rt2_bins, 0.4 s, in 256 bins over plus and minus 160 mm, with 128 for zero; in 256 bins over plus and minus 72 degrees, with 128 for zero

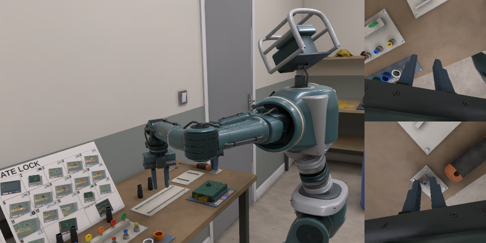R 479 -130 25, 1 1 -100, 87 -50 1, 17. L 399 387 147, 1 -1 -100, -64 -77 0, 30. Base. Camera -288 1181 595, 58 -79 -21, -81 -58 -5

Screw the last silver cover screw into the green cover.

0 128 128 128 128 128 128 238 128 128 128 128 128 128 184 128 128 128
